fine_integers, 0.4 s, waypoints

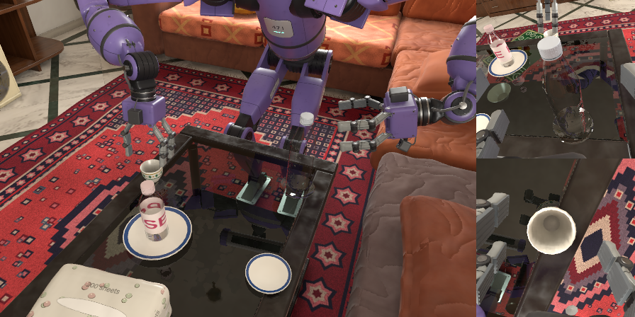R 572 -207 93, 21 4 -98, 17 -99 0, 102. L 440 273 254, 20 -95 -26, -98 -21 -1, 128. Camera 1201 348 723, -71 -31 -63, -40 91 0
57208,-20692,9320,-30937,-2677,-3295,10194,43953,27333,25352,15654,-12766,12113,12800

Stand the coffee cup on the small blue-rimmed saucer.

57184,-20732,4267,-30952,-2665,-3264,9632,43965,27331,25336,15654,-12763,12112,12702
